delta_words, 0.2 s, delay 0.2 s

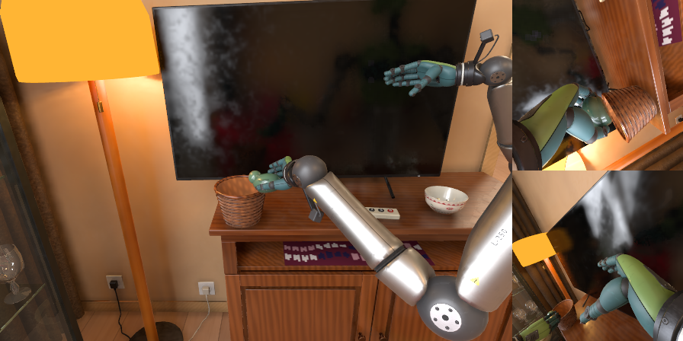R 403 96 878, -91 40 -9, -24 -33 91, 96, tips 15 -12 123, 21 106 124, 4 106 125, -13 107 122, -28 104 102. L 17 346 768, -78 40 48, -56 -10 -82, 57, tips 16 -18 124, 21 -91 127, 4 -89 126, -12 -87 122, -27 -86 110. Camera 1303, -1 37 93, 100 3 0

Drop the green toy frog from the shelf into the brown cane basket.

R right 0 tipaway 0 L left 44 up 1 away 55 tipnear 4 ccw 4 tipright 18 close 15t500465489i499513501m501520497r500500500l499497499
